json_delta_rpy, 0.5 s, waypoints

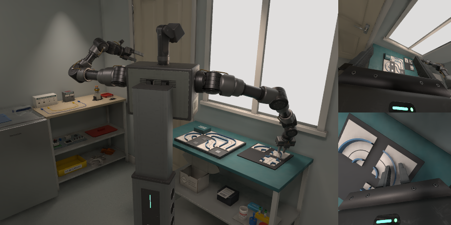R 482 -678 860, 40 12 -91, 29 -96 0, 22. L 500 343 1432, 64 -68 -36, -55 -73 41, 110. Base. Camera -1348 -480 1690, 90 29 -32, 31 -95 0

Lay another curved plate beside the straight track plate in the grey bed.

{"right": {"position": {"x": -0.3, "y": -0.7, "z": -6.6}, "rotation": {"roll": -0.1, "pitch": 0.0, "yaw": -0.1}, "grip": 0.00}, "left": {"position": {"x": -0.1, "y": 0.5, "z": 0.0}}}
